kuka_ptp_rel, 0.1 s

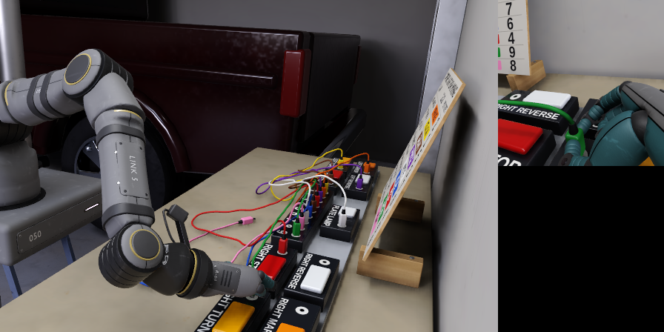R joints -2 65 -38 81 -69 -77 116, 601 -38 58, 3 79 -61, 100 0 4, 4, tips 16 26 91, 15 48 93, 6 38 52. Torso joints 565. Base. Camera 780 -609 432, -32 90 -29, 94 35 6

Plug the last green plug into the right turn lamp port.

PTP_REL {A1 0.13, A2 0.21, A3 0.20, A4 -0.14, A5 0.20, A6 -0.07, A7 -0.11}
GRIP(0.0)
